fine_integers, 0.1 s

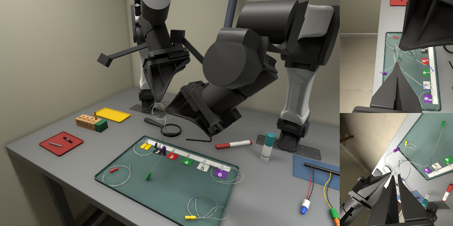R 419 -5 259, 31 52 -80, -54 -60 -60, 7. L 433 34 244, 5 -68 -73, -98 12 -18, 0. Camera 751 217 422, -77 -44 -46, -49 87 -1
41908,-491,25878,-23507,8494,-1568,696,43335,3429,24448,16395,-19965,8353,0

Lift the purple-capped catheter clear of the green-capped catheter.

41743,-226,25754,-23535,8442,-1542,668,43336,3427,24453,16393,-19965,8328,0
